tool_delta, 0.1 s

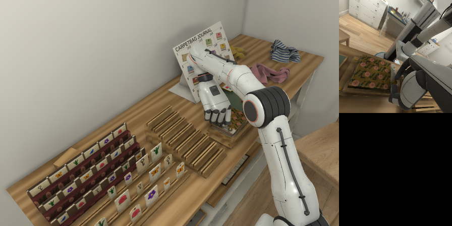R 177 767 835, -2 100 0, 45 1 -89, 8, tips 24 46 154, 25 87 156, 9 63 92, -14 60 81, -31 59 74. Base. Camera 1634, -2 65 76, 100 3 0

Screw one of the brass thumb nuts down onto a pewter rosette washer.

R500503500498501449502t500500501i500500500m500501509r500497506l502496507 B500500500
